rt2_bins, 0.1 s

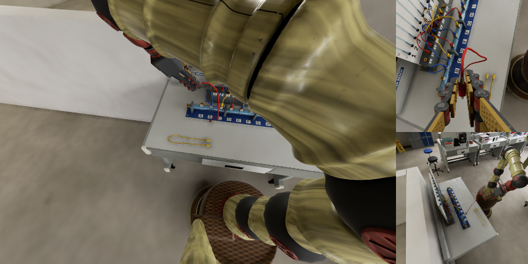R 420 248 440, 34 -41 -85, -94 -23 -26, 12. Base. Camera 40 201 758, 50 5 -87, 10 -100 0

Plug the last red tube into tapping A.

0 140 126 111 115 120 149 255 128 128 128
